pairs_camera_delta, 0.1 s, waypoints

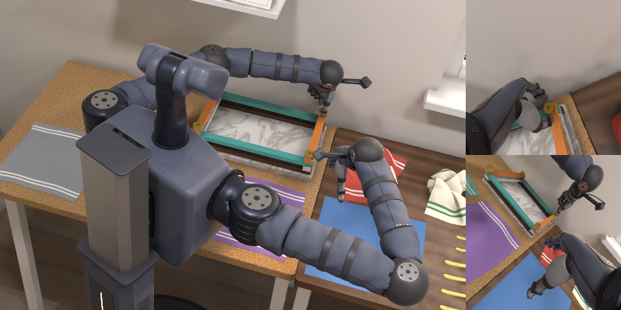R 262 64 1727, -8 72 69, -4 -69 72, 96, tips 15 -12 123, 21 106 124, 4 106 125, -13 107 122, -28 104 102. L 266 -141 2013, -8 73 68, -11 67 -73, 37, tips 15 -21 125, 23 -73 126, 7 -72 125, -10 -40 66, -21 -39 60. Base. Camera 2144, 8 -72 -69

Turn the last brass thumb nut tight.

R: position x=+0 y=+0 z=-1 rotation rx=-0.2 ry=+0.7 rz=+0.5 | L: position x=+1 y=+3 z=+5 rotation rx=+0.2 ry=-1.3 rz=-1.2 grip=-1 thumb thumb_x=+0 thumb_y=+0 thumb_z=+0 index index_x=+0 index_y=+0 index_z=+0 middle middle_x=+0 middle_y=+0 middle_z=+0 little little_x=+0 little_y=+0 little_z=+0 | base forward=+0 left=+0 turn_left=+0.0
